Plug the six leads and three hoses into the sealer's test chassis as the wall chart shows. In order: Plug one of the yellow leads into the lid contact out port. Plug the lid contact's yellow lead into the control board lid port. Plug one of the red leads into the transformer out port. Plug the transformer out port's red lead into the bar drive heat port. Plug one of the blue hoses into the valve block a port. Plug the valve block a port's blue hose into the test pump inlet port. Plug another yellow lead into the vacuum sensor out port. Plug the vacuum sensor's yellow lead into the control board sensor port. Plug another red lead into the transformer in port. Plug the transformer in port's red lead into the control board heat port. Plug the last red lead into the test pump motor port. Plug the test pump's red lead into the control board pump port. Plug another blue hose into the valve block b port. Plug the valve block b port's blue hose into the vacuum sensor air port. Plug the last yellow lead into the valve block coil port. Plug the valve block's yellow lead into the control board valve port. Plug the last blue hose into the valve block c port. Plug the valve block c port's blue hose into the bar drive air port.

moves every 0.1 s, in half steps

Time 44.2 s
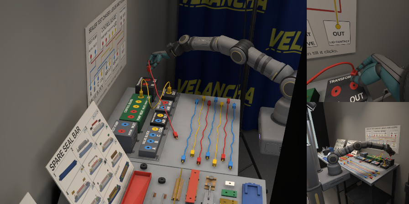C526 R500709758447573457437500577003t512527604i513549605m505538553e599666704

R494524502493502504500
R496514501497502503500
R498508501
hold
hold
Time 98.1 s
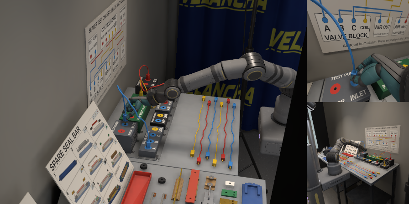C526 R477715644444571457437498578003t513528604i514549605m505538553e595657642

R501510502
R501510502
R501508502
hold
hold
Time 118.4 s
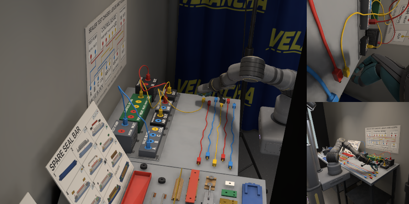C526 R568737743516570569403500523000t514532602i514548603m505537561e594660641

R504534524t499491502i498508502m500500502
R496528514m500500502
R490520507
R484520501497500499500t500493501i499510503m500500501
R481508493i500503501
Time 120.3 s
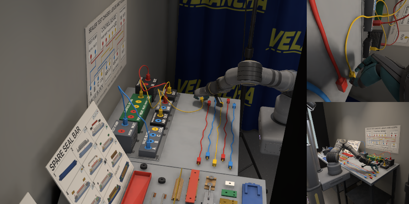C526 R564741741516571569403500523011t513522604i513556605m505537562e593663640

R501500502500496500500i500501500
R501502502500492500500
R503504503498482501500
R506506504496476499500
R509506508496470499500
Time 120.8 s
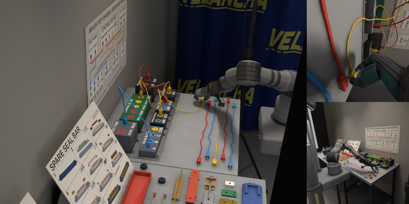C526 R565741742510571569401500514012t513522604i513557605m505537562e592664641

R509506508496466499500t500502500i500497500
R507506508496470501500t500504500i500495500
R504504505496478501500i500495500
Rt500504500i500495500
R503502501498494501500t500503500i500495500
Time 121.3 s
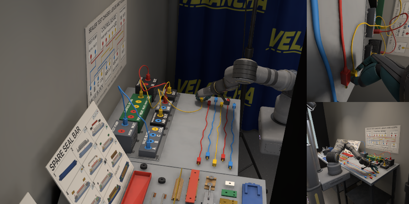C526 R565742742499573568400500499005t513526604i513552606m505537562e590664647

R501500502t500499500i500499500
Rt501507498i502491497m500500499
Rt502516494i503483493m500500497
Rt503522491i504478490
Ri504480491m500500497
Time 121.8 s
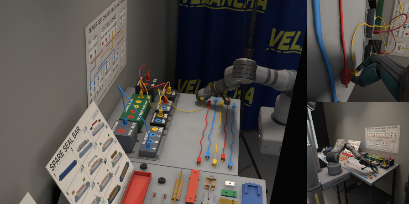C526 R565742743499573568400500498003t513528604i513549605m505537560e590664647

Rt502521492i504479491m500500497
R501494502498500501500
R500484500496502501500m500500497
R499468498493506504500
R498452492488510508500e526448496
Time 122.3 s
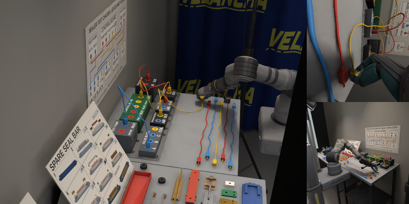C526 R565740742499574567400499499003t513528604i513549605m506537556e590662648

R495440477483514512500m500500498
R490436457476518516500
R487440433471522520500
R484446411468524523500m500501498
R481454397464526524500e600412464
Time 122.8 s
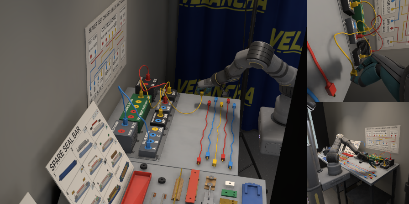C526 R563729731497584554402488513003t512528604i513549605m506538554e601647644

R480460387462528525500
R479464383460528526500
R477466383460528526500
R473466391460528526500
R464466402462528525500
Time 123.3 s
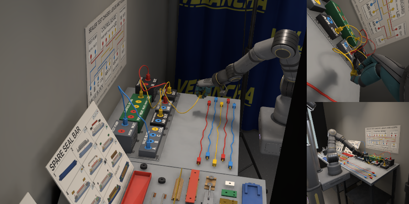C526 R558722709489594533409477535003t512528604i513549605m506538553e621633639

R446466425462528525500
R427466450462528527500
R406464476462528527500
R394466496461528527500
R383464508461528527500
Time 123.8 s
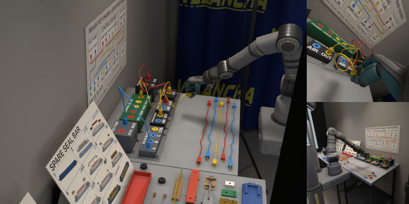C526 R543716701477597512422474557003t512528604i513549605m506538553e625629643

R380464513461528527500t504521491
R379464516462528527500
R379464516462528527500
R377464516462528527500
R377466516461528527500
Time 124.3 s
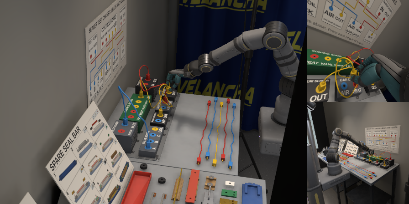C526 R520709702462592495438479576003t513528604i513549605m506538553e616631655

R378468514461528529500
R381474515463528529500t502522492i504477490
R389488513462528527500
R399506512464526526500
R418534512466524524500
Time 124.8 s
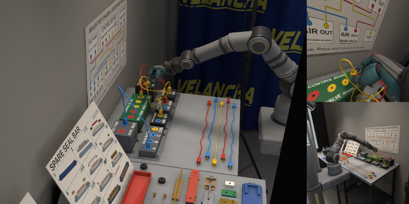C526 R498705704444581482456490589003t511528604i514549606m506538553e604638662

R436554510471522522500t504523491i504477489
R457566510476518518500
R473566507482514514500
R485552505489510510500
R492536502492506507500
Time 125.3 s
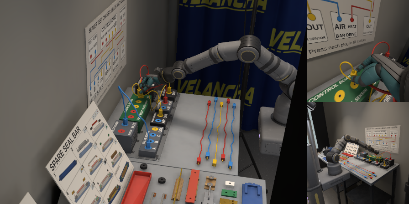C526 R490716705434572477467499594003t511528604i513549606m506538553e595648664

R496522501
hold
hold
R501502502
hold
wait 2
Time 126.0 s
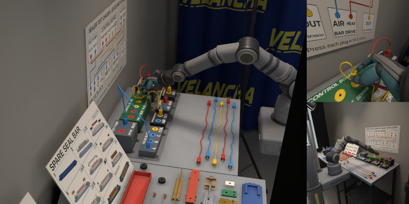C526 R489718705433571477467500595003t511528604i513549606m506538553e594650664

hold
R502508506494500506500
R504514507489500512500
R505516509487500513500
R504512505
R501510504
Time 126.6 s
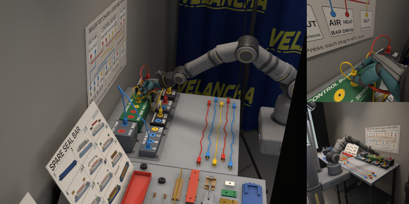C526 R490720706430566473467503594003t511528604i513549606m506538553e594649667

R501510502
R500510500
R500510500
hold
hold
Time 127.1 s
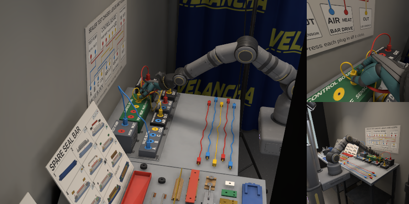C526 R490722706429565473467503594003t511528604i513549606m506538553e594650668

hold
hold
R500508500t506532484i507469482
R499516498t506534482i508467479
R501522496t506535482
R501526496i508466479
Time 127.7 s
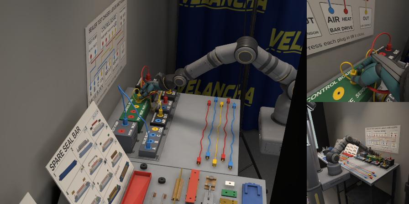C526 R490723706429565473467503594003t511528604i513548605m506538553e593651668

R499524496
R499526498
R499524496t506535481
R498522494
R500518494
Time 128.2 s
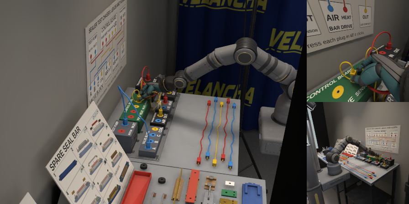C526 R490724706428564473467503594002t513528604i514549606m506538553e593652667

R503518495
R501518496
hold
hold
R497520499
R498522501
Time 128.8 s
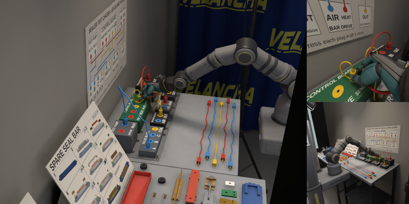C526 R490724706428564473467503594002t513529604i514549606m506538553e593652667

R497522499
R496522495
R498518494
R501518496
hold
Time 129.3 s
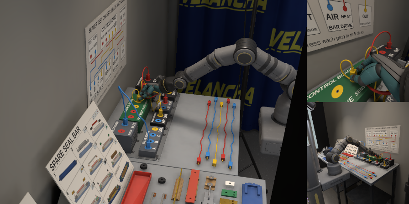C526 R490725706428564473467503594002t515529604i513549606m506538553e592652667

R499518496
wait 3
R498520494
R498522494
R499522492
R499522490
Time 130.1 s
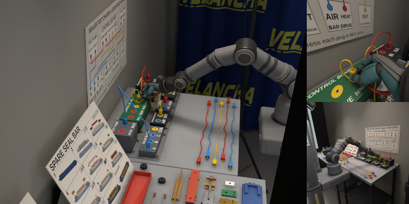C526 R490725706428564473467503595002t516529604i513549606m506538553e592652667

R501522491
hold
hold
hold
R498520494
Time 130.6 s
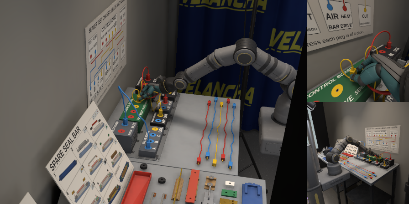C526 R490725706428564474467503595002t516530604i513550606m506538553e592652667

hold
hold
hold
R500522494498516494500
R501522491498532494500
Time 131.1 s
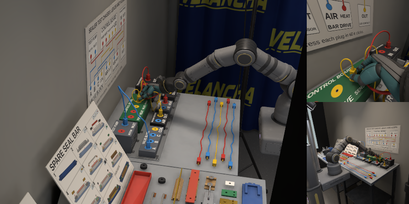C526 R490725706428565475470503595002t518530604i513550606m506538553e592652666

R501520489499546496500
R498516486499550498500
R495508485499552498500e493614374
R493508483500550500500e498614402
R493508485500538500500e499590437
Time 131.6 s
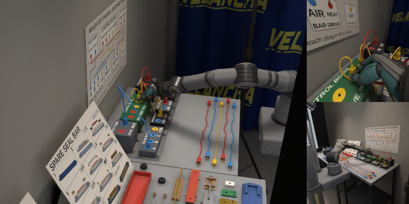C526 R491726706424565499502504600001t519530604i513550606m506538553e590668644

R494508489500520500500
R496510495500496500500
R496510499499474498500
R497512503499458498500
R497512503499450498500
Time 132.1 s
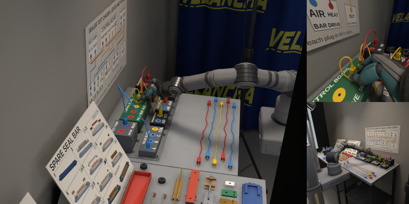C526 R491726706425565494495503600001t519530604i513549606m506538553e590668644

R496512501499446498500
R496510499499448498500
R494508496499458498500
hold
hold
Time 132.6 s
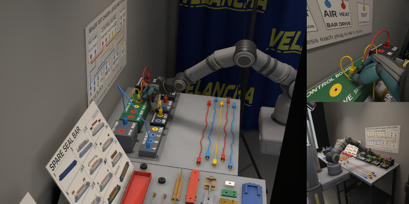C526 R491726706429566475469503595001t519530604i513550606m506538553e592653665

R495508491
hold
hold
R496504495
R495500497t500532483
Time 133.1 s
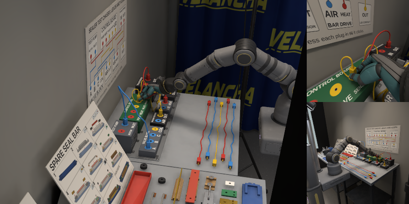C526 R491726706429566474468503595001t519530604i513550606m506538553e592652667

R496498499t497524489i505474486m500500502
R496498499t495505497i502493496m500499503
R496498499498500501500t494492500i500508499m500499508
Rt494490501i499510500m500499505
R498500501t495490501i499510500
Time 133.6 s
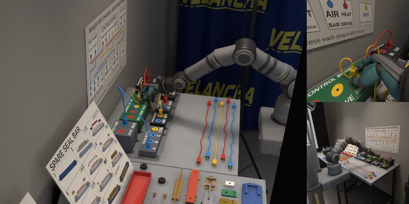C526 R490726706429566473468503595011t513522604i513556605m506537559e592652667

Rt498494500i499509500m500500502
Rt500498500
Rt501501500i499505500m500500503
hold
Ri499502500
Ri499501500
hold
R502498506499502496500i499500500
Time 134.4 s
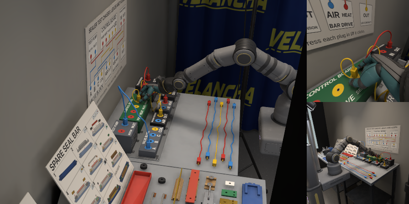C526 R490726706429566474467503595017t513520605i513562605m506537562e592652667

R500494506500504494500
R500490506503506489500i499499500
R500486506502508487500
R499484504502508487500
R499486504
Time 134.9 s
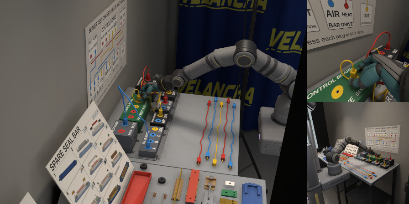C526 R490724706433570477471504596015t513520605i512559605m506537562e592653664

R501490502500504494500
R500494500501502497500
Ri500500501
Rt500504500i500496500
Rt500505500i501494500
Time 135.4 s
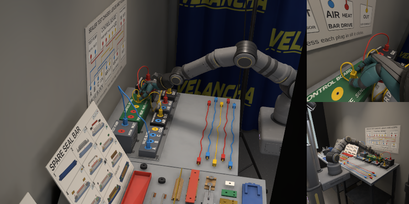C526 R490723706434572478473504596015t513520605i512560606m506537562e592653662

R501500502t500505500i501493500
Rt500504500i501494500
Rt500504500i500494500
Rt500504500i501494500
Rt500499500i501494500
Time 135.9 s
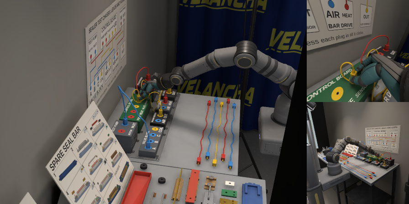C526 R490723706434572478473504596005t513526605i513551606m506537563e592653662

Rt500507498i501492498m500500499
Rt501517494i502483493m500500497
Rt502526490i504477488
Ri505477488m500500497
Ri505477489m500500497
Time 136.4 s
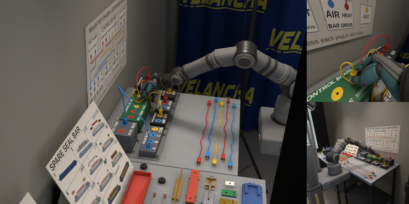C526 R490723706434572479473504596003t513526605i513548605m506537559e592653662

Rt503525490
Rm500500497
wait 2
Rm500500498
R500502500t504533484i507469482m500500498
R502508499t504535482i507467480m500500498
R501512497t505535481i508467479m500500498
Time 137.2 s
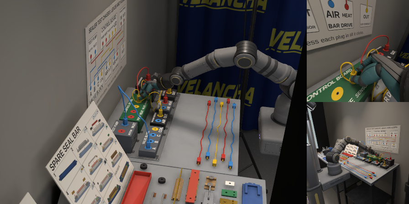C526 R490723706434572479473504596002t513527604i513548606m506537555e592653662

R501518496t505535481m500501498
R501520497i507466479
R499522498
R499522498
R498522494
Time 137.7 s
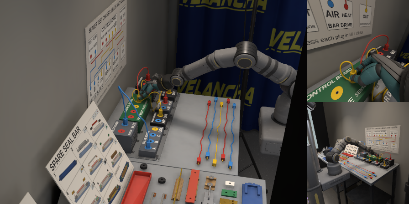C526 R490724706433571479473503596002t515528604i514549606m506538553e592654662

hold
R500520494
R501518496
hold
R499516496
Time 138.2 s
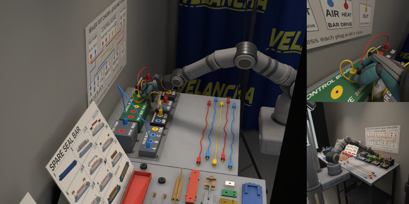C526 R490724706433571479473503596002t516529604i514549606m506538553e592654661

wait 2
R499520496
R501524496
R500524494
R499524492
R499522492
R502522493
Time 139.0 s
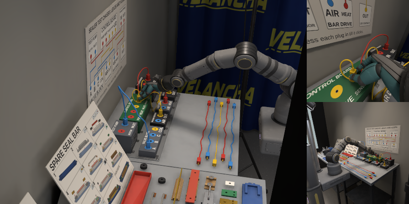C526 R490725706433571479473503596002t517529604i514550606m506538553e591654661

hold
R498522494
hold
hold
hold
R498522492
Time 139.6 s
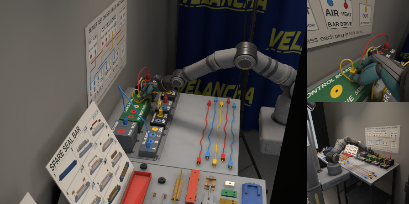C526 R491725706433571479473503596002t518530604i514550606m506538553e591654661

R498524492
R497524490
R498524488
hold
R501524489
hold
R499524492
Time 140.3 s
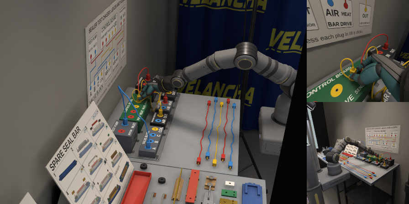C526 R491725706433571479473502596001t519530603i514551606m506538553e592654660

R498524492
hold
hold
hold
R498524492496516495500
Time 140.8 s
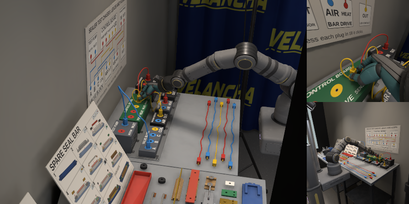C526 R491725706433571479473502596001t519530603i514551606m506538553e591654661

R497522490496532495500
R496520487498544494500
R493512485499550498500
R493510483499552498500
R493510483500550500500
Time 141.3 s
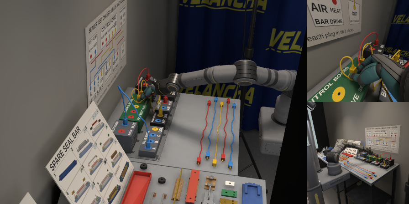C526 R491726706431572498501504600001t519530603i513550606m506538553e590666646

R493510485500538500500
R493510490500520500500
R494512494497496499500
R495512497497474499500
R498512501497458499500
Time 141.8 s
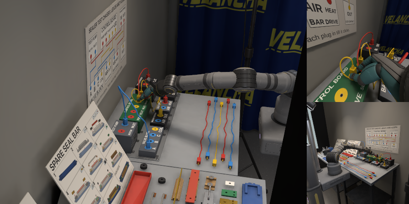C526 R491726705431572502506504600001t518531603i513551606m506538553e589672643

R498514501497450499500
R498514501499446498500
R497512499499448498500
R496510495500460500500
R496510493
